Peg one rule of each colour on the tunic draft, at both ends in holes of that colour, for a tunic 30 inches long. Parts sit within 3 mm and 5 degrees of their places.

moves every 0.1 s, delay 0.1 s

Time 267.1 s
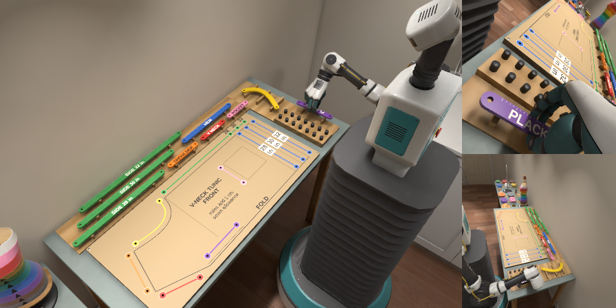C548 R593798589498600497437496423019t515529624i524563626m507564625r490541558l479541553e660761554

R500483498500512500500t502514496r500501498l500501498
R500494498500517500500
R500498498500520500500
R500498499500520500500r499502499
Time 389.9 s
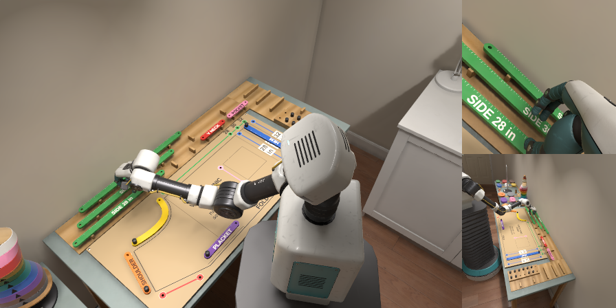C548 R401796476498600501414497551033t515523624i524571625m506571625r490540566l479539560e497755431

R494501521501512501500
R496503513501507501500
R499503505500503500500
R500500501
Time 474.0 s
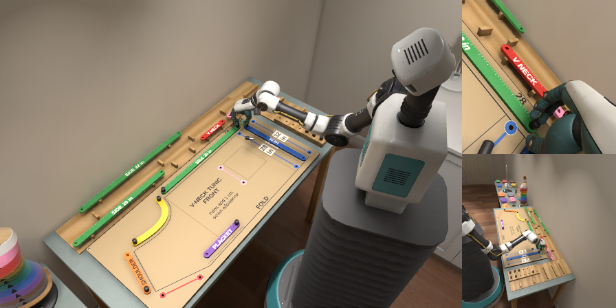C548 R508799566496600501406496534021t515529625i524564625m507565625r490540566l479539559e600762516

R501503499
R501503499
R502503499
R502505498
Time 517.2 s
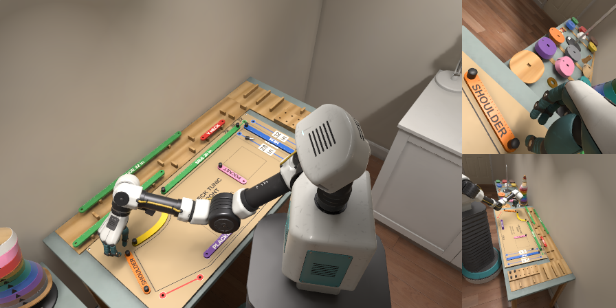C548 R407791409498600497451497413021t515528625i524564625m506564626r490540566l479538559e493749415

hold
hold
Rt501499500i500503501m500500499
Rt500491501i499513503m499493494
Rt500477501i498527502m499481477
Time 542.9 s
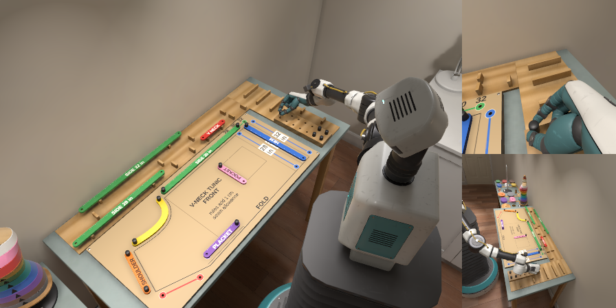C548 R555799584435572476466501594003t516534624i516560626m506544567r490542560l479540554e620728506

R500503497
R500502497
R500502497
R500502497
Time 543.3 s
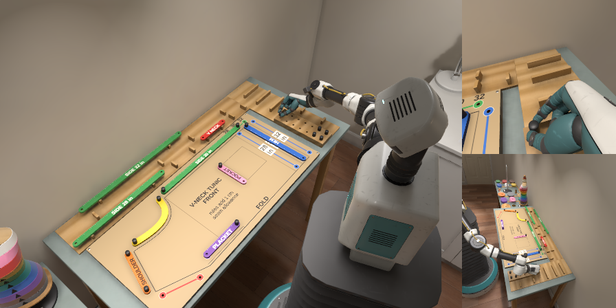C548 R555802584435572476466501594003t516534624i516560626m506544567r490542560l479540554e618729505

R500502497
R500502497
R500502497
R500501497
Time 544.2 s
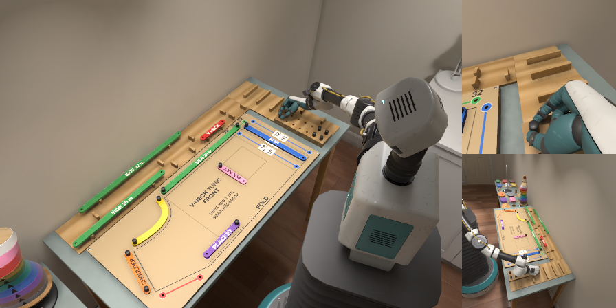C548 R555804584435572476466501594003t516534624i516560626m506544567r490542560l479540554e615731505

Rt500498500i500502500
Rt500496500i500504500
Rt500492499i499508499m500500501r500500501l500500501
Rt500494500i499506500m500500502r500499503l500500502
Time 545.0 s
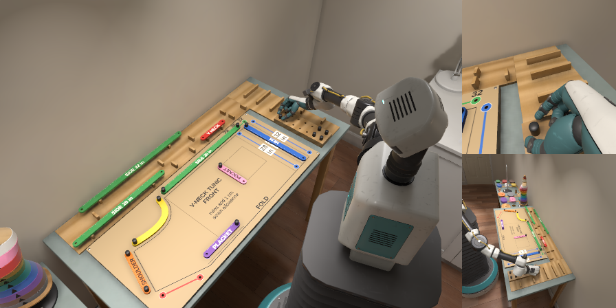C548 R555804584435572476466501594016t515526625i515568626m506545570r490540563l478540557e615731505

R500476498501501497500m500500502r500500502
R499476497503501492500r500500502
R498482496504500488500m500500502l501499501
R497487496505500487500
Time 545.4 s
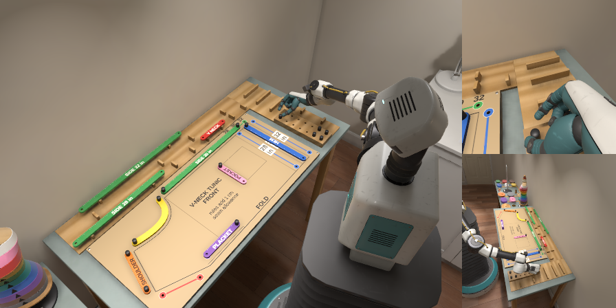C548 R556798584438575478467501594016t515526625i516568626m507545572r490540566l478540558e623725506

R496491497506500487500m500499501
R495492497506500486500m500499501
R495492497507500485500
R496492497507501484500
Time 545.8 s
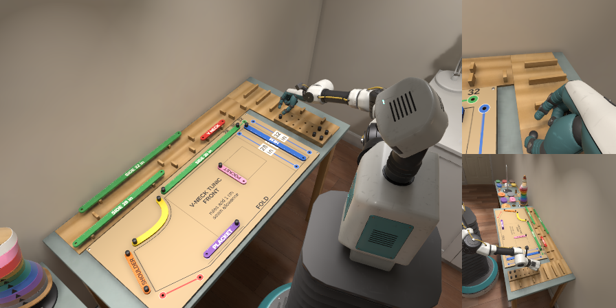C548 R555795584453587483466500594015t515526625i516568626m507544574r490540566l479539559e628721506

R497492497508501483500
R497491497508501483500
R496492497508500483500
R496493497507500483500
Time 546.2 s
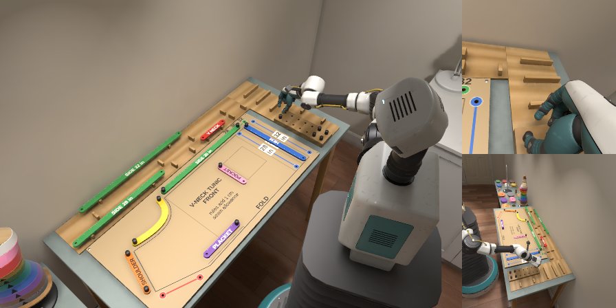C548 R555793584474596493467498594015t515526625i516568626m507544574r490540566l479539559e628723506

R497493498506500484500
R498494498505500488500
R498495498504500491500
hold
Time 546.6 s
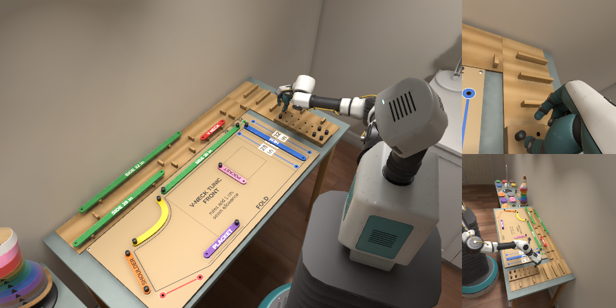C548 R554791584494600501467497594015t515526625i516568626m507544574r490540566l479539559e624729504

R500498498501500498500
R501498499
hold
hold
hold
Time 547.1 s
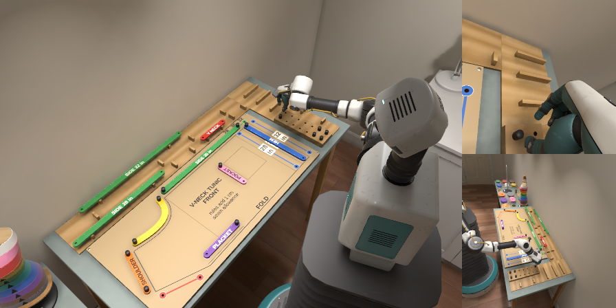C548 R554791584499600503467496594015t515526625i516568626m507544574r490540566l479539559e622731503

hold
R500499499
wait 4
Rt500495501i500507501m499500506
Rt499482502i501519502m498505525
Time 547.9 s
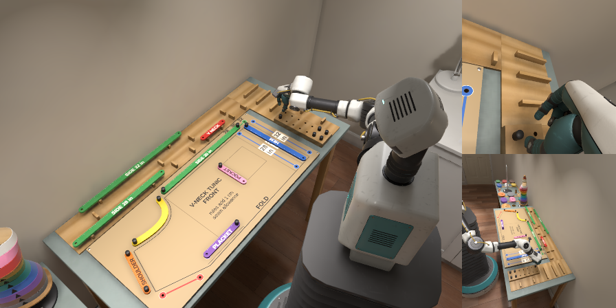C548 R554791584499600503467496594015t515526625i516568626m507544574r490540566l479539559e622731503

Rt500471501i505531500m497528545
Rt500470498i507529497m501559543
Rt500478496i505518496m504554526
Ri503508498m500534507
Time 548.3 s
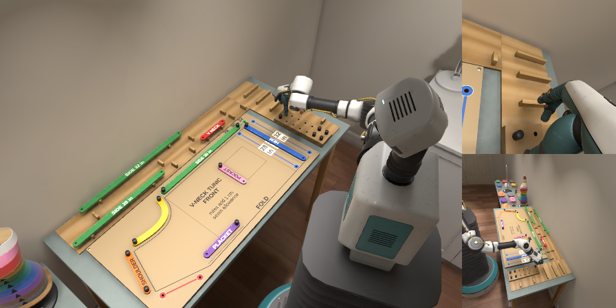C548 R554791584499600503467496594080t515496625i521600626m506582624r490540566l479539559e622731503

Rm500514499
hold
hold
hold
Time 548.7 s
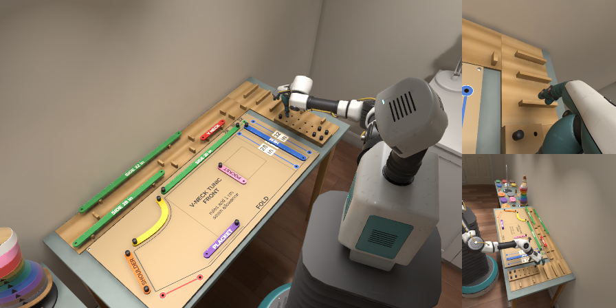C548 R554791584499600503467496594096t515488623i524606624m506606625r490540566l479539559e622731503

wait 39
R500500499500497500500t500514501i500488501m500490500
R500501499500493500500t500517501i500485501m500487500
R500502499500488500500i500487500m500488500
R500502498500485500500t500512500i500489500m500488500
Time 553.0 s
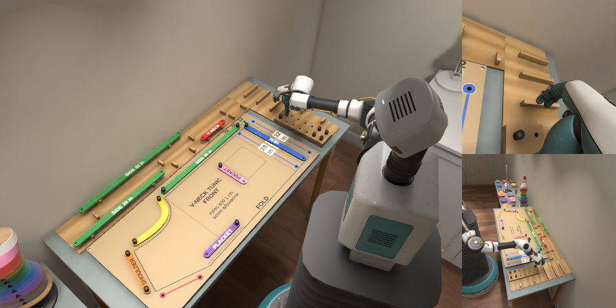C548 R554792584498600503461497592078t515502624i523593626m506596625r490540566l479539559e622731503

R501503498500483500500t500515500i500488500m500488500
R501504499501482500500t500515500i500488500m500488500
R501504499501482500500t500512500i500488500m500488500
R500503498500482500500t500509500i500488500m500488500
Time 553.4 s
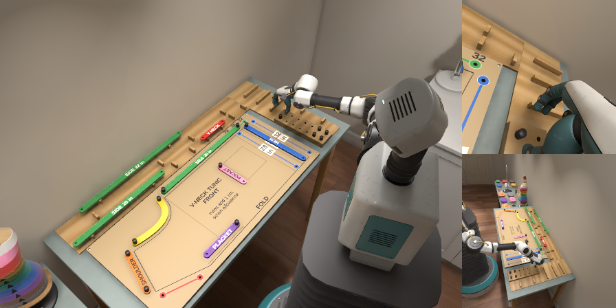C548 R554794584498600503441496580048t515517624i523579625m506582625r490540566l479539559e624728504

R500502498500484500500t500508500i500488500m500488500
R499502498500486500500t500508500i500495500m500489500
R500505498500490500500t500502500i500495500m500495500
R500506498500494500500t500503500m500496500
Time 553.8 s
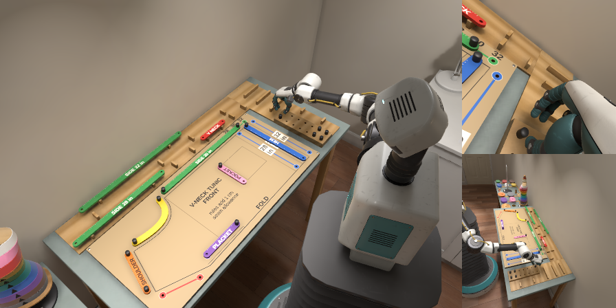C548 R554796584497600502425496566025t515527624i523567625m506567625r490540566l479539559e623727505

R501504498t501502499i500497499r500500499
Rt500502500i500499500r500501500
Rt501503499i500498499m500498499r500500499
R500498498t500498500i500501500m501500500r500500501
Rt500500501r501500500
R500502498t500499501m500501501r500500501
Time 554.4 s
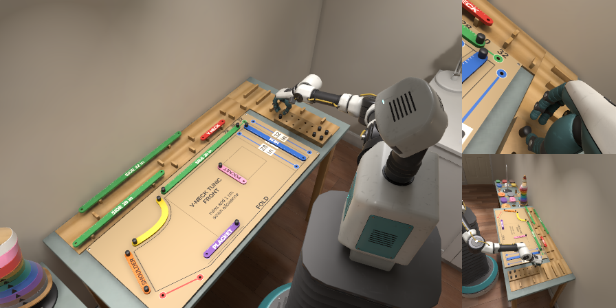C548 R554798584497600502423496564019t515530624i523564625m506564625r490540566l479539559e621729505

R500509497r500500499
R500514497r499500500
R500514498
R500510498
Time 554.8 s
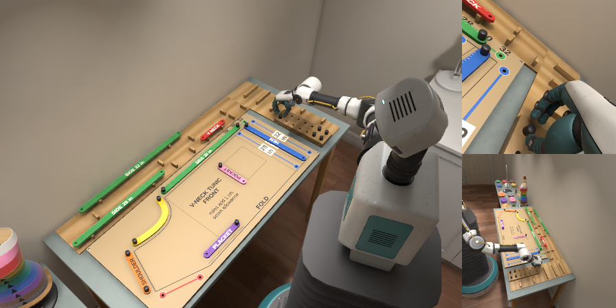C548 R554801583497600502423496564022t515529625i523565625m506565626r490540566l479539559e619732504

hold
hold
hold
hold
hold
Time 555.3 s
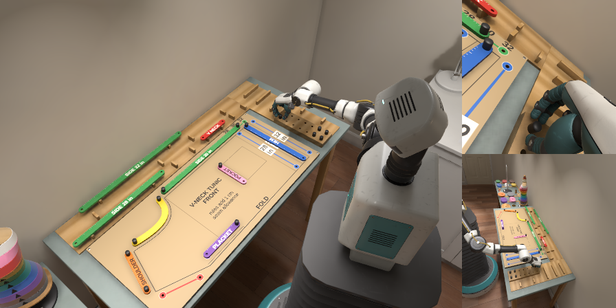C548 R554804583497600502423496564022t515529625i523565625m506565626r490540566l479539559e618734503

Rt500506500i500497501m500494500
hold
Rt500506500i500496500m500494500
Rt500504500i500494500m500496500
Rt500504499i500497499m500497499r500500499
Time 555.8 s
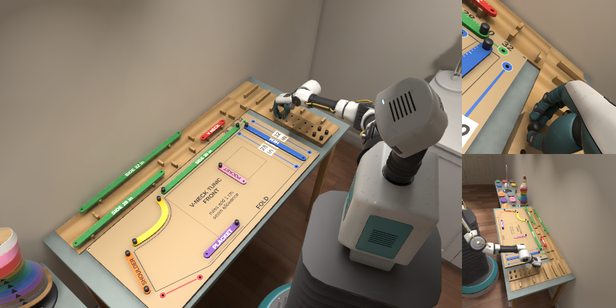C548 R554804583497600502423496564012t515534625i523562626m506560626r490540566l479539559e618734503

Rt500506498i500497499m500496498r500500497l500500498
Rt500505498i500499499m500497498
Rt500508498i500496499m500495498r500500497l501500497
Rt500509498m500494498r500500497
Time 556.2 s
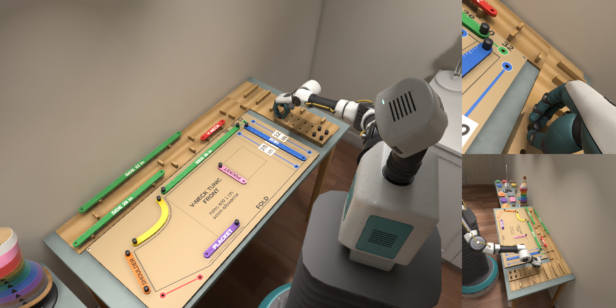C548 R554804583497600502423496564009t515535624i524559625m506559626r490540564l478539557e618734503

Ri499496499l501501498
R500492499t500509497r500500497l501501498
R500481499l500501498
R499470497500499499500t500508498m499495498r500501497l500500498
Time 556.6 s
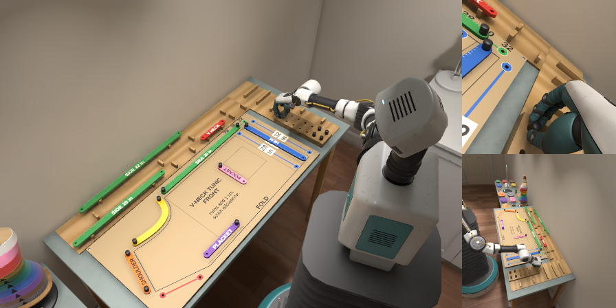C548 R554803584497600502423496564008t516535625i524559625m507559626r490540561l479540555e618734503

R498464492t500507498i500497499l500501498
R492469481500496500500
R483480464500491500500r500502499
R476492451500486500500
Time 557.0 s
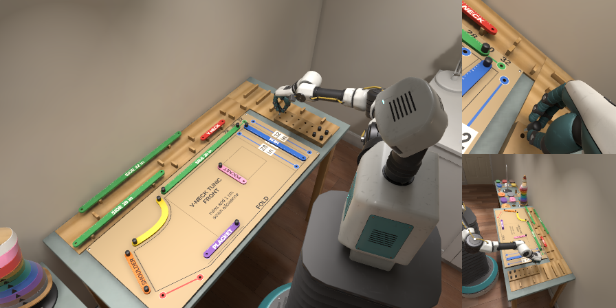C548 R552792579498600502421497561008t515535625i524559625m506558626r490541558l478541553e625721507

R473497445500484500500
R472498444499484501500
R472498444499485500500t500509497i499497499
R473498444499485500500m500494497r500500499
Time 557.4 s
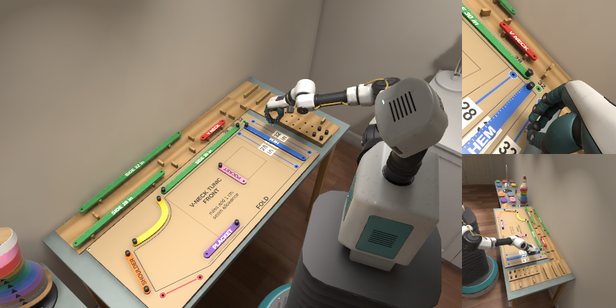C548 R542791558497600502410497543008t515535625i524559625m506558626r490542558l479541552e629712509

R474498444500484500500t500508498m500495498
R474498445500484501500
R473499445500484500500
R472499445499484500500
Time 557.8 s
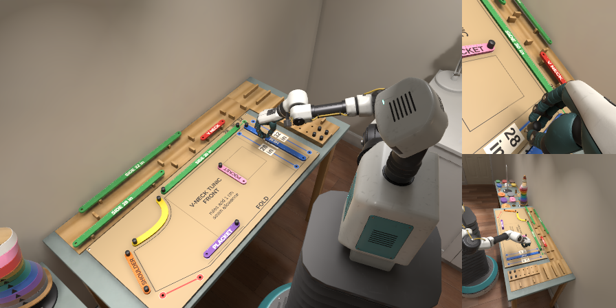C548 R531791537497600501403496522008t515535625i524559625m506558626r490542557l479541552e630721506

R472498445499484500500t500507498i499498500r500500501
R472498446500484500500
R472499446500484500500l500500501
R472499446500485500500t500506498m500496498
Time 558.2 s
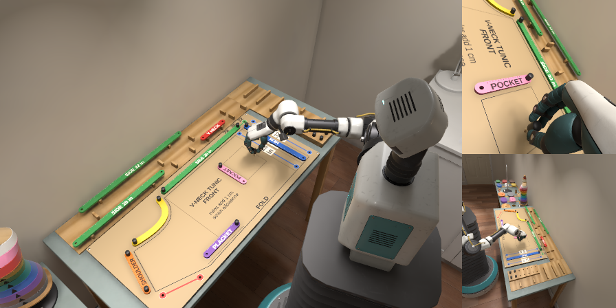C548 R520791515497600500400497500009t515535625i523559626m506558626r490542558l479541552e624741496

R473499446499485500500r500500501l500499501
R472499445500484500500i500498499
R473499446500484500500r500499502l501499501
R472499445500485500500
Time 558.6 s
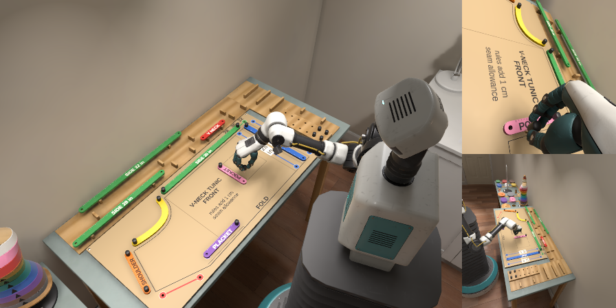C548 R510791494497600500402497479009t515535625i524559626m506558626r490542559l478540554e610760478

R472499445499485500500t499507498
R473499447499485500500t500508498i499497499m500495498r500501499
R475498451500485500500l500501499
R479498458500488500500r500501498
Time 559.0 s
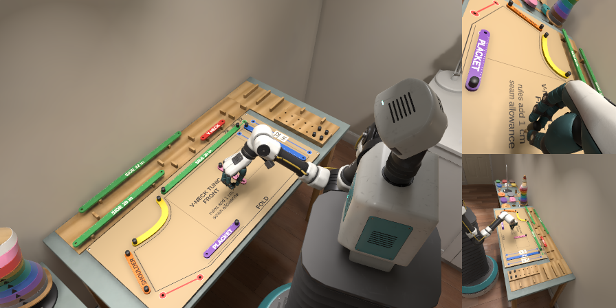C548 R499791473497600498409496459009t515535625i524559625m506558626r490542560l479540554e591770456

R485498468500491500500
R491499480500495500500
hold
hold
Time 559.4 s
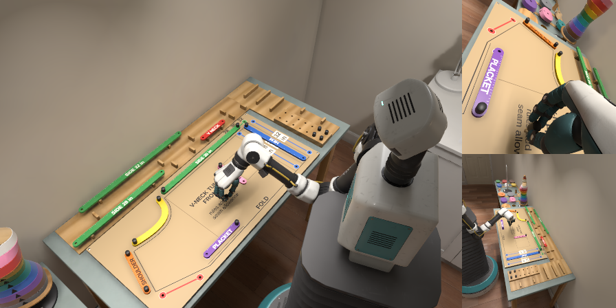C548 R493791461497600498414497449009t515535625i523559625m507558626r490542558l479541553e579771442

hold
Rt499507498i500498499
B500500501
B499499508
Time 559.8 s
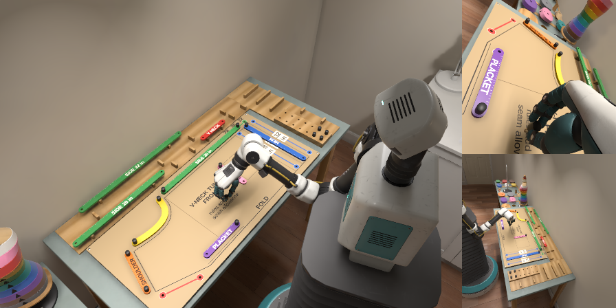C548 R493791462497600498414496449009t515535625i524559625m507558626r490542558l479541553e579771442

B498498520
B497496535
Rt500508498 B496494549
B495493560
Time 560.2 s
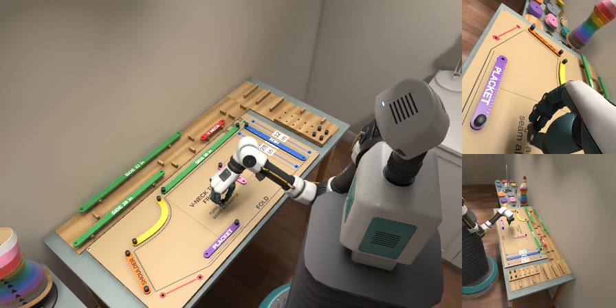C548 R490791455497600498418496443009t515535625i524559625m507558626r490542558l479541553e577771442

B495492568
Rl500500499 B495491572
B494491575
B494491574
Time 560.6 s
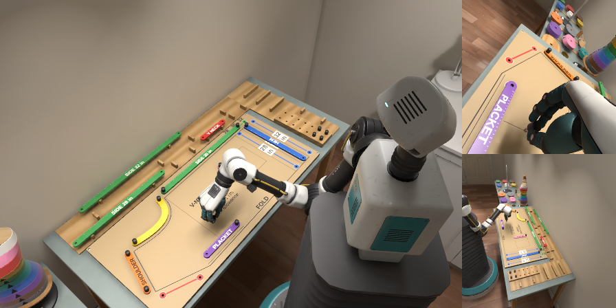C548 R482791437498600497431496428008t515535625i524559625m507558626r490542558l478541553e570771441

B495492569
Rt500507498l500500501 B496493561
B496494550
B497495537
